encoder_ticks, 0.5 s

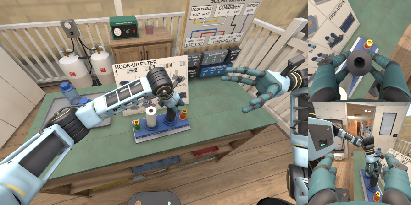R joints 16 42 18 99 -46 103 -148, 391 -264 1235, -9 99 -7, 99 9 6, 112, tips 19 -66 131, 19 66 131, -19 66 131, -19 -66 131. L joints 62 8 -66 94 -131 85 -61, 488 -100 1049, 32 -32 -89, -71 -71 0, 33, tips 19 24 130, 19 -25 131, -19 -24 130, -19 25 130. Torso joints 789. Base. Camera 131 -5 1486, 65 -2 -76, -3 -100 0
2234,2523,2254,3179,1525,3224,361,112,19,-66,131,19,66,131,-19,66,131,-19,-66,131,2755,2140,1292,3123,554,3020,1354,33,19,24,130,19,-25,131,-19,-24,130,-19,25,130,789,0,0,2048

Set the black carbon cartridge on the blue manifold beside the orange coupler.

2233,2523,2254,3179,1525,3224,362,112,19,-66,131,19,66,131,-19,66,131,-19,-66,131,2742,2136,1269,3106,537,3002,1353,19,19,17,128,19,-11,127,-19,-12,127,-19,11,126,789,0,0,2048
